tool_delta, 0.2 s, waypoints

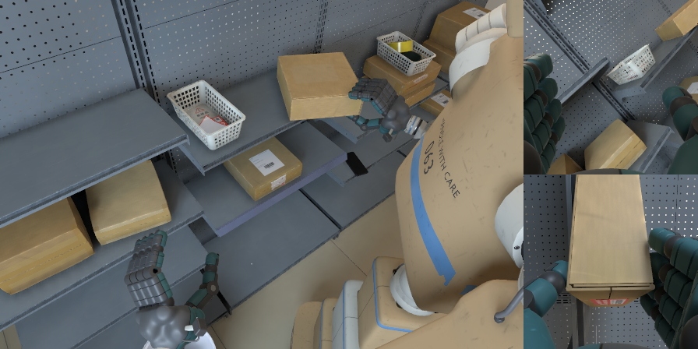R 333 759 983, -85 -4 53, 4 -100 -2, 83, tips 0 -57 180, 43 52 184, 14 52 184, -14 52 184, -43 52 184. L -156 695 372, 4 -21 98, 76 64 10, 125, tips 0 76 181, 43 -74 184, 14 -74 184, -14 -74 184, -43 -74 184. Camera 1174, 1 76 65, 100 -2 0

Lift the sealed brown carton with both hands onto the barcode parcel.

R506500494500520501485t500524497i500488499m500488499r500488499l500488499 L506531519495508514503t500502500i500499500m500499500r500499500l500499500
